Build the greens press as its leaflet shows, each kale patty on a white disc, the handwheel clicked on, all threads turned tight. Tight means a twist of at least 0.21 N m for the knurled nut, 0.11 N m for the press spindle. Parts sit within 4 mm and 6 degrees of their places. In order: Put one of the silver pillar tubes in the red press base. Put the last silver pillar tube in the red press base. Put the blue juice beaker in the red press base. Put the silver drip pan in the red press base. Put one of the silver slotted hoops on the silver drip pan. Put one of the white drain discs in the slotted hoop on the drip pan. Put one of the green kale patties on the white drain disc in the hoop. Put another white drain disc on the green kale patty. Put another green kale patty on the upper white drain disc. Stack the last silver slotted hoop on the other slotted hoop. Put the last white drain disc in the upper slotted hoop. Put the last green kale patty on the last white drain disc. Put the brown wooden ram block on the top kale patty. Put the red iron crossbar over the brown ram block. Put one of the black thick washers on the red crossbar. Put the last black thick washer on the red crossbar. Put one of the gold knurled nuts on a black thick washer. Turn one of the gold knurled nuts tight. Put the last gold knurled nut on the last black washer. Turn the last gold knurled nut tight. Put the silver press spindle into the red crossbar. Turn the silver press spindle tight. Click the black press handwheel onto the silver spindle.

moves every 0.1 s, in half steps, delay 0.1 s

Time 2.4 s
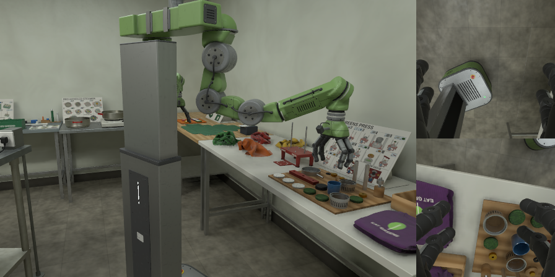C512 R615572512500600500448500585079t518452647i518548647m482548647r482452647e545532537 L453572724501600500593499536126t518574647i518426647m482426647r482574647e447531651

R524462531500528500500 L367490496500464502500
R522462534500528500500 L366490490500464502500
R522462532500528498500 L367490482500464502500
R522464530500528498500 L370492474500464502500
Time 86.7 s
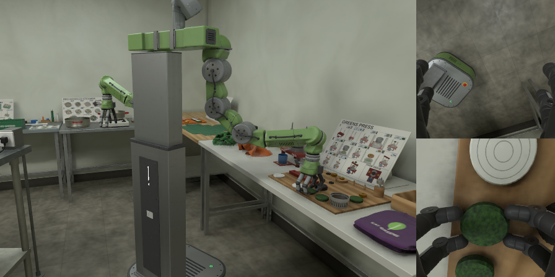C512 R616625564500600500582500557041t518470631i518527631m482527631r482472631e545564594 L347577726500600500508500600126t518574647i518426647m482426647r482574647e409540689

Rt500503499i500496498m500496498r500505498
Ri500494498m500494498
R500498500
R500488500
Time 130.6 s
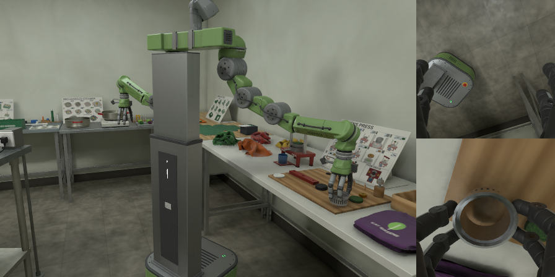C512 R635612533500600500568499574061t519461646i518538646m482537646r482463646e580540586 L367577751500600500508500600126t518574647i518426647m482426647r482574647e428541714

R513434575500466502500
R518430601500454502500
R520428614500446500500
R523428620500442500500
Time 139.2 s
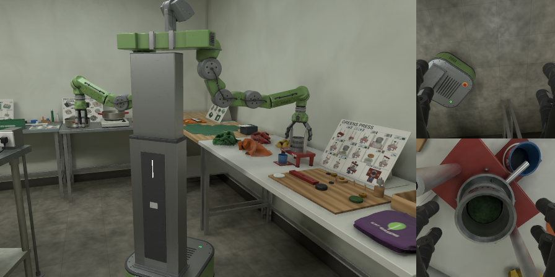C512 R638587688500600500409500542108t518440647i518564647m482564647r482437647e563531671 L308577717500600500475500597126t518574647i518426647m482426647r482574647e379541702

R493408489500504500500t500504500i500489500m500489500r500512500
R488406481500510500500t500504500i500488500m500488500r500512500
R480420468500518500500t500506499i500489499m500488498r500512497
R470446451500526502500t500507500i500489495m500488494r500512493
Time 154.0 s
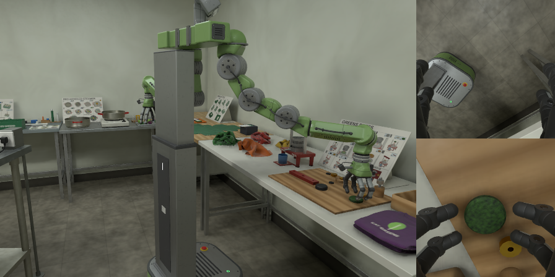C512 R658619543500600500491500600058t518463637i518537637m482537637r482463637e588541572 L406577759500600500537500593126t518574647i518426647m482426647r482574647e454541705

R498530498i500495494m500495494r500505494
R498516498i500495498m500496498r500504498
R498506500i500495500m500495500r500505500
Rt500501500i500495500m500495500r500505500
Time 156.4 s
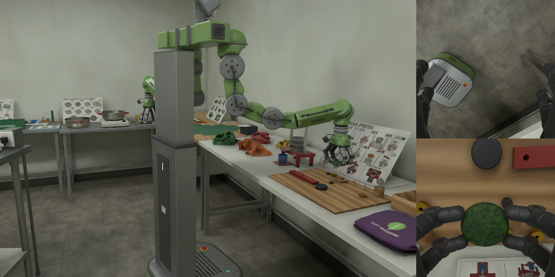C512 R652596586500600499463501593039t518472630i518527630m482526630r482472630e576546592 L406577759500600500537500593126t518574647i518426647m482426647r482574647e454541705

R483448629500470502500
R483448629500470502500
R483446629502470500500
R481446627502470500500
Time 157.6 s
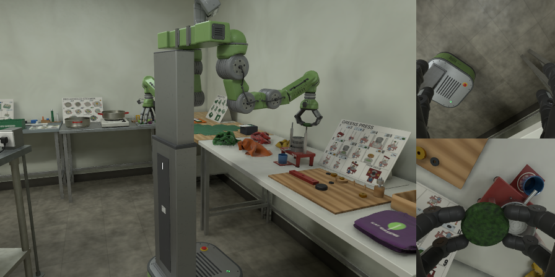C512 R641566666500600499416501555039t518472630i518527631m482526631r482472630e578526627 L405577759500600500537500593126t518574647i518426647m482426647r482574647e454541705

R487526592502484500500
R491546560504488500500
R496556533
R497550512502498500500
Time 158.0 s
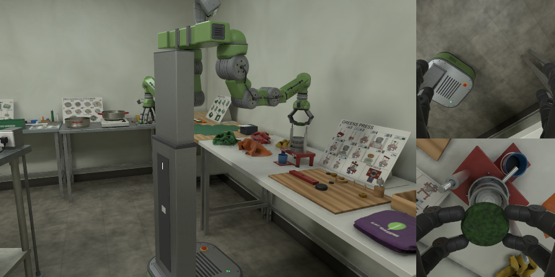C512 R638571686500600499410500544039t518472630i518527631m482526631r482472630e580526638 L405577759500600500537500593126t518574647i518426647m482426647r482574647e454541705

R500532504
R500516500
hold
hold
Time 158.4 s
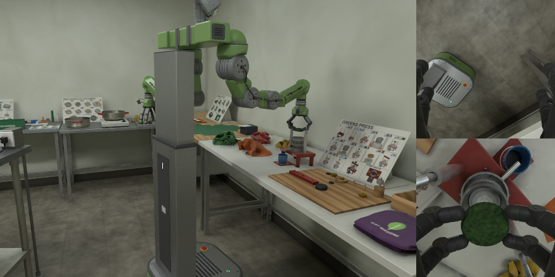C512 R638579689500600499410500543039t518472630i518527631m482526631r482472630e580530639 L405577759500600500537500593126t518574647i518426647m482426647r482574647e454541705

Re496486497
Re496484497
hold
hold
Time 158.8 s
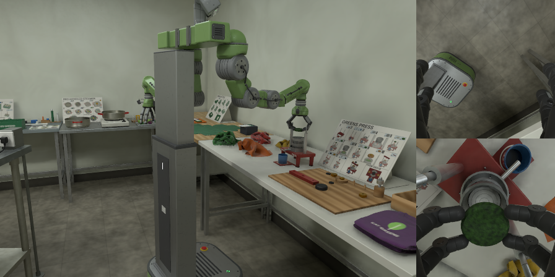C512 R638579689500600500410500543039t518472630i518527631m482526631r482472630e580529639 L405577759500600500537500593126t518574647i518426647m482426647r482574647e454541705

R500512496
R502526496502500500500
R501538494
R501540494
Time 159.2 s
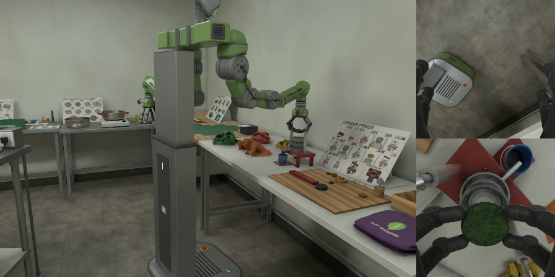C512 R638582689500600500410500543039t518472630i518527631m482526631r482472630e580530639 L405577759500600500537500593126t518574647i518426647m482426647r482574647e454541705

R500532496
R500520498
R498508498
hold
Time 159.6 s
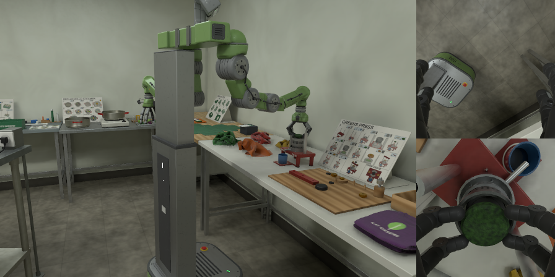C512 R638589688500600500410500543039t518472630i518527631m482526631r482472630e579533638 L405577759500600500537500593126t518574647i518426647m482426647r482574647e454541705

hold
hold
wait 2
R502500496
hold
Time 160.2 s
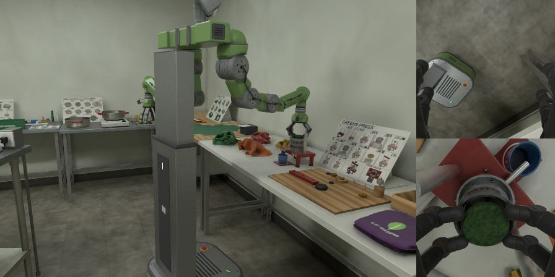C512 R638589688500600500410500543039t518472630i518527631m482526631r482472630e579534638 L405577759500600500537500593126t518574647i518426647m482426647r482574647e454541705

R500498496
hold
R500498496
Rm500498499
R500498496t500501500i500499500m500499500r500501500
R500496496t500499500i500501500m500501500r500499500
R500494498t500498500i500502500m500501500r500498500
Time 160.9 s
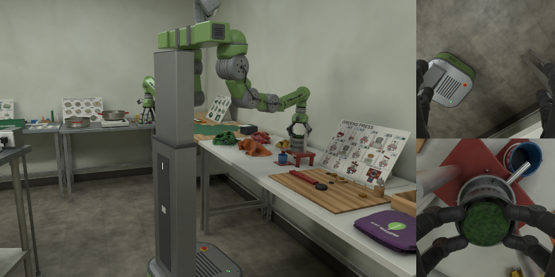C512 R638589688500600500410500543039t518472630i518527631m482527631r482472630e579534638 L405577759500600500537500593126t518574647i518426647m482426647r482574647e454541705

R498492498t500497500i500502500m500502500r500498500
R498486498t500497500i500503500m500503500r500497500
R500482496t500495503i500507504m500508504r500494505
R500484496t500496504i500506504r500495504
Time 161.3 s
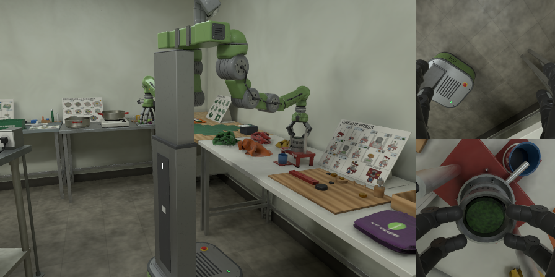C512 R638587688500600500410500543044t518469630i518529631m482528631r482470631e579533638 L405577759500600500537500593126t518574647i518426647m482426647r482574647e454541705

Rm500505503
hold
hold
R500486496t500507496i500495496m500495496r500505496
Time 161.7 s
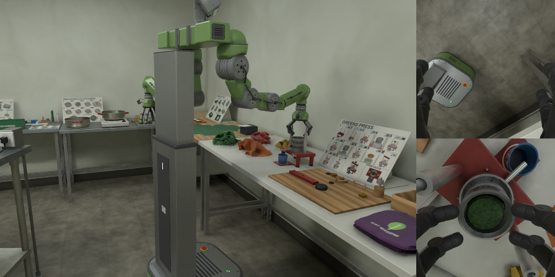C512 R638586688500600500410500543054t519465634i518535635m482535635r482465635e579532638 L405577759500600500537500593126t518574647i518426647m482426647r482574647e454541705

R501470494t500506496i500490496m500490496
R503446490500502500500i500496497m500495497
R504428483500504500500t500500499i500497499m500497499r500504499
R509422471500508500500i500497499m500497499r500505500
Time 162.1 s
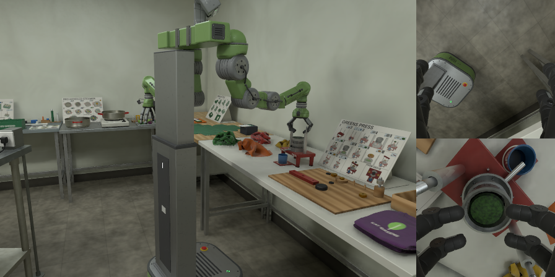C512 R638580687500600500410500543041t518471631i518528631m482528631r482470631e580530638 L405577759500600500537500593126t518574647i518426647m482426647r482574647e454541705

R515434454500512500500r500505500
R526458428500520500500t500502500
R537480403498526502500t500503499r500501499
R542500384498532502500t500504499i500497499m500497499r500502499
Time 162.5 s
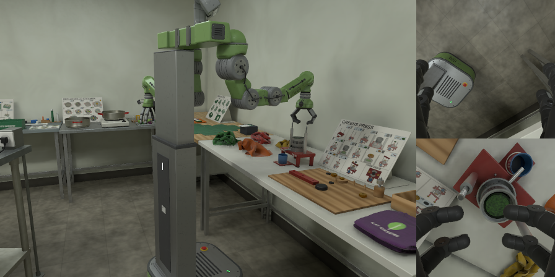C512 R642567679501600501414500551039t519471631i518526630m482526630r482474631e581525634 L405577759500600500537500593126t518574647i518426647m482426647r482574647e454541705

R545510376500536500500t500501500i500499500m500499500r500501500
R544536380500534500500t500501500i500497499m500497499r500504499
R541560388498532500500t500501501i500501501m500501501r500500501e512532450
R538580395498530500500e508538453
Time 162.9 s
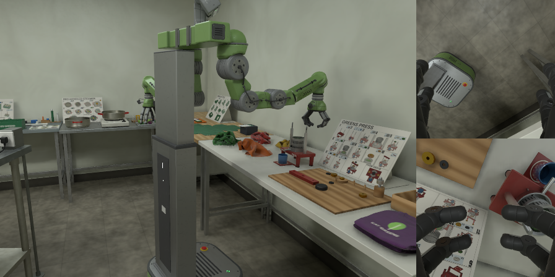C512 R651569655500600501429500570034t519473630i518524630m482524630r482476630e584528622 L405577759500600500537500593126t518574647i518426647m482426647r482574647e454541705

R536586399500530500500r500498501
R536588401500530500500i500501500m500501500
R536586401500530498500
R536588401500528498500
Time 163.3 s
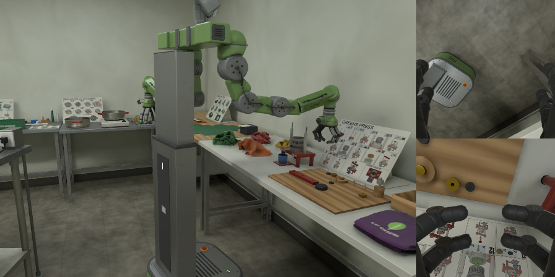C512 R659587634499600500446499584034t519475631i518525631m482525631r482476631e587536613 L405577759500600500537500593126t518574647i518426647m482426647r482574647e454541706

R535586403500528498500
R533580409500526498500
R530572418500522498500
R526560432498518498500
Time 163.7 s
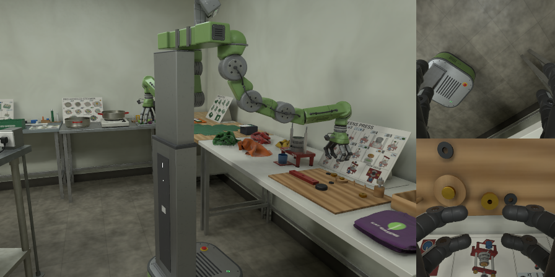C512 R667605614499600501463499593034t519475631i518525631m482525631r482475631e591541604 L405577759500600500537500593126t518574647i518426647m482426647r482574647e454541706

R520548445498516498500
R514532464500510498500
R507520475500506498500
hold
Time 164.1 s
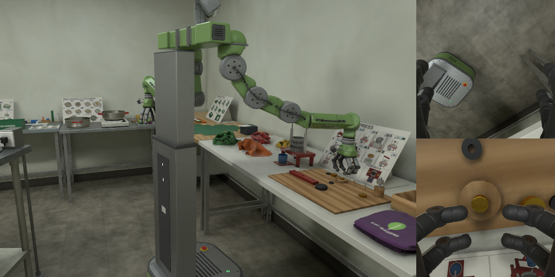C512 R671616603499600500474499597034t519475631i518525631m482525631r482475631e596539599 L406577759500600500537500593126t518574647i518426647m482426647r482574647e454541706

R500500496
R500498500500500498500
hold
R498502500t500504500i500497500m500497500r500503500
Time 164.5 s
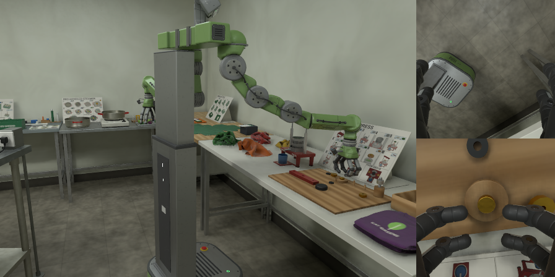C512 R672617601500600500475500597034t519475631i518525631m482525631r482475631e597539599 L405577759500600500537500593126t518574647i518426647m482426647r482574647e454541706

R500514500t500506500i500495500m500495500r500505500
R500526500r500505500e512488501
R500524500i500495500m500495500r500505500e510486501
R500514498t500502500i500495500m500495500r500505500
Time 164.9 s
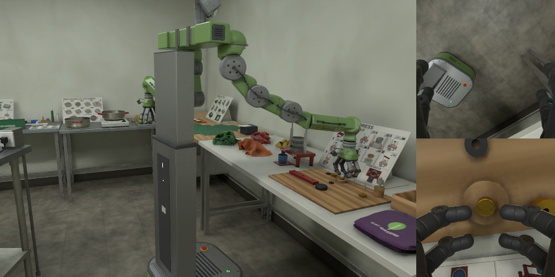C512 R672620602500600500475500597026t519480631i518521631m482521631r482479631e598538599 L405577759500600500537500593126t518574647i518426647m482426647r482574647e454541706

R500504498t500502500i500495500m500495500r500505500
Rt500503500i500495500m500495500r500505500
Rt500503500i500495500m500495500r500505500
Rt500499500i500499500m500495500r500505500
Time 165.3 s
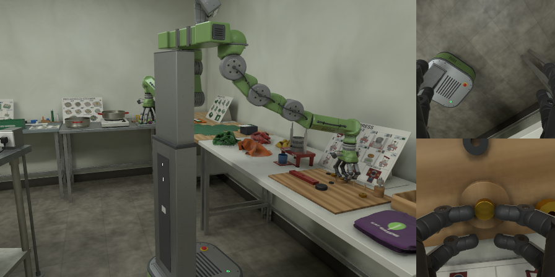C512 R673622602500600500475500597019t519482631i518516631m482516631r482484631e599537599 L406577759500600500537500593126t518574647i518426647m482426647r482574647e454541705

Ri500501500m500495500r500505500
Rm500495500r500505500
Rm500495500r500505500
Rm500495500r500505500
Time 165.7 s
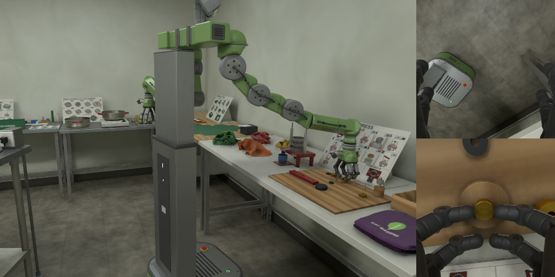C512 R672622602500600500475500597019t519481631i518516631m482511631r482490631e598537599 L405577759500600500537500593126t518574647i518426647m482426647r482574647e454541705

Rm500495500r500505500
Rt500505499i500495498m500497498r500503498
Ri500497499m500497499r500503499
Rt500505500
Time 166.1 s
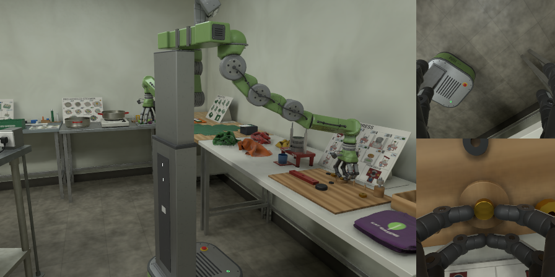C512 R672622602500600500475500597019t519481631i518516631m482507631r482494632e598537599 L406577759500600500537500593126t518574647i518426647m482426647r482574647e454541705

R498500500t500503499i500497498m500496498r500504498
Rt500505498i500493497m500493496r500507496
R496500500t500506496i500490495m500491494r500510494
Ri500491496
R498500500t500507497i500490496m500490495
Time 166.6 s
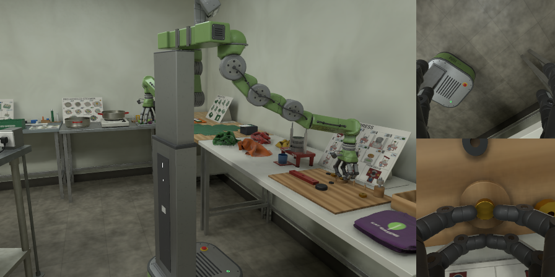C512 R672622602500600500475500597015t519484631i518516630m482506630r482495631e598537599 L406577759500600500537500593126t518574647i518426647m482426647r482574647e454541706

hold
R498494500
R498484500
R495466507500496500500
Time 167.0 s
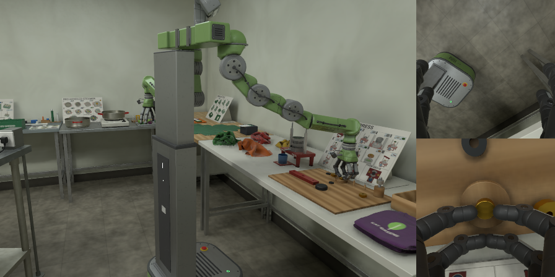C512 R672621602500600500475500597015t519485631i518516631m482506631r482494631e598538599 L405577759500600500537500593126t518574647i518426647m482426647r482574647e454541706

R492446519500492500500
R483434540500484500500
R476428563500474500500
R468424583500464500500
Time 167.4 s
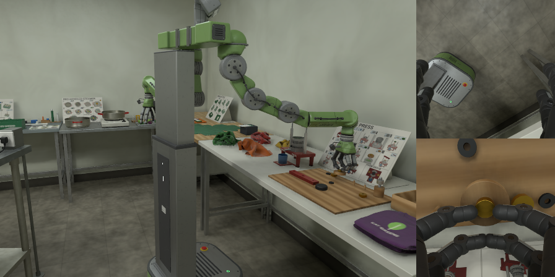C512 R670610608500600500467500594015t519485631i518515631m482506631r482494631e594540601 L406577759500600500537500593126t518574647i518426647m482426647r482574647e454541705

R465420595500460500500
R462420599500458502500
R462420599500458502500
R463418597500456502500
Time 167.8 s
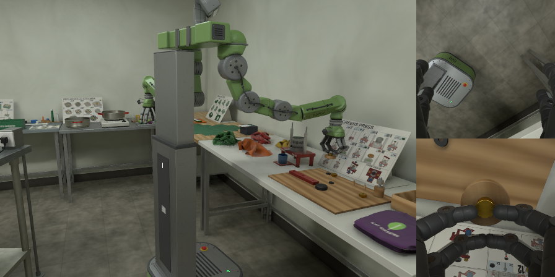C512 R663594627501600500442501582015t519485631i518515631m482506631r482494631e588539608 L405577759500600500537500593126t518574647i518426647m482426647r482574647e454541705

R463418597500456502500
R464418599500456502500
R463418597500458502500
R463418597502458502500
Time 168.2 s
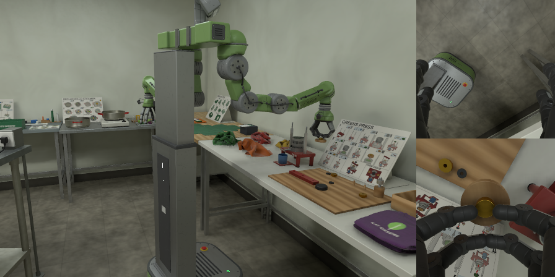C512 R655578647501600499420501560015t519485631i518515631m482506631r482494631e585532617 L405577759500600500537500593126t518574647i518426647m482426647r482574647e454541705

R462422599502456502500
R460438604500454502500
R457462610500452500500
R459490606500456500500
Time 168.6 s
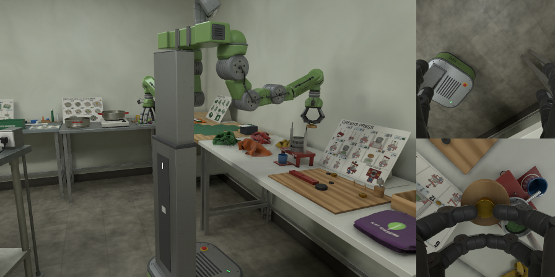C512 R647564668500600500405500532015t519485631i518515631m482506631r482494631e584521628 L405577759500600500537500593126t518574647i518426647m482426647r482574647e454541705

R463510595502460500500
R471532574502468500500
R478558553502476500500
R486572534502484500500
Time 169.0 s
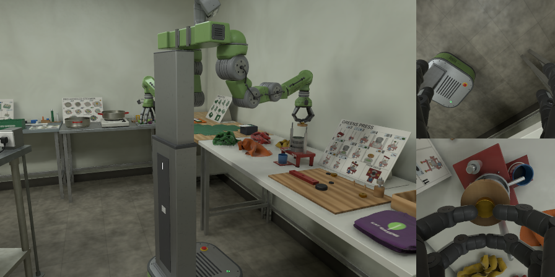C512 R640568687500600499400500506015t519485631i518515631m482506631r482494631e582519638 L405577759500600500537500593126t518574647i518426647m482426647r482574647e454541705

R491570523502490500500
R494554515502492500500
R493536511
R497520504
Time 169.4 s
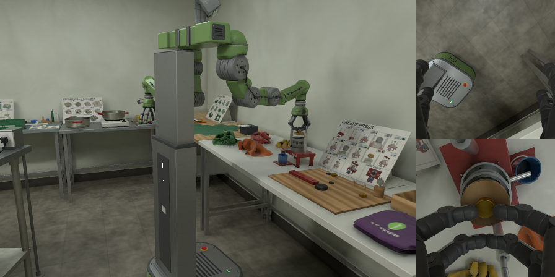C512 R638581693500600500400500498015t519485631i518515631m482506631r482494631e581526641 L405577759500600500537500593126t518574647i518426647m482426647r482574647e454541705

hold
hold
hold
R500498496500498500500
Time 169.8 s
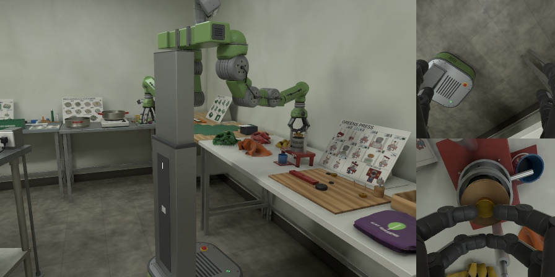C512 R638582693500600500400500498015t519485631i518515631m482506631r482494631e581527642 L405577759500600500537500593126t518574647i518426647m482426647r482574647e454541705

hold
R500504496
R498516496
R498522498
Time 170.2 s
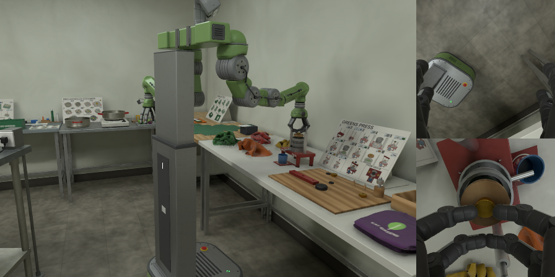C512 R638583693500600500400500497015t519485631i518515631m482506631r482494631e581527642 L405577759500600500537500593126t518574647i518426647m482426647r482574647e454541705

R500520498
R502512498
hold
hold
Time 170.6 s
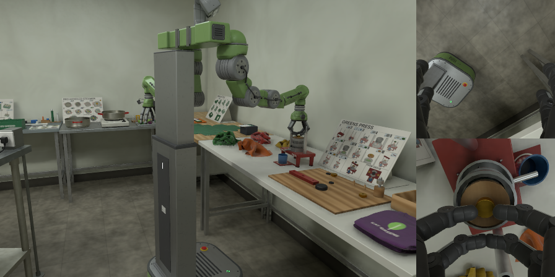C512 R638587693500600500400500497015t519485631i518516631m482506631r482494631e581529642 L405577759500600500537500593126t518574647i518426647m482426647r482574647e454541705

Rt500505497i500493496m500493496r500508496
R498498498t500502499i500497499m500497499r500503499
R500494498t500499500i500501500m500501500r500499500
R500488496t500498500
R499472494t500497500i500503500m500502500r500498500
R497458490t500495500i500505500m500508500r500492500
